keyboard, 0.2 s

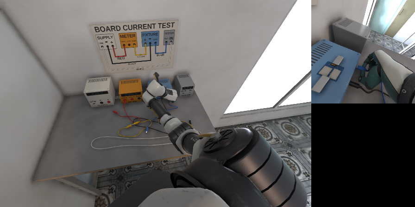R 93 657 622, -4 94 33, 99 0 14, 2, tips 17 34 106, 18 57 108, 7 45 63, -10 43 56, -22 42 51. Base. Head -40 49. Camera 685, 0 75 66, 100 0 0

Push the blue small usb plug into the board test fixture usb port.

> x1 index 0 1 0
